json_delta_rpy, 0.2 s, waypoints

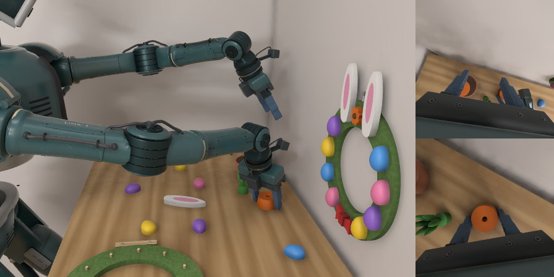R 651 -16 815, 26 23 -94, 67 -75 0, 57. L 692 119 1020, 50 3 -86, 7 -100 0, 71. Base. Camera 384 -919 1317, 11 94 -33, 99 -12 0

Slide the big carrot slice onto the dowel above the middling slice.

{"right": {"position": {"x": 0.2, "y": -0.2, "z": -2.0}, "rotation": {"roll": -0.4, "pitch": -0.3, "yaw": 0.1}, "grip": 0.50}, "left": {"position": {"x": 0.5, "y": 0.0, "z": -0.5}, "rotation": {"roll": 0.0, "pitch": 0.1, "yaw": 0.0}}, "base": {"forward": 0.0, "left": -0.1, "turn_left": 0.0}}
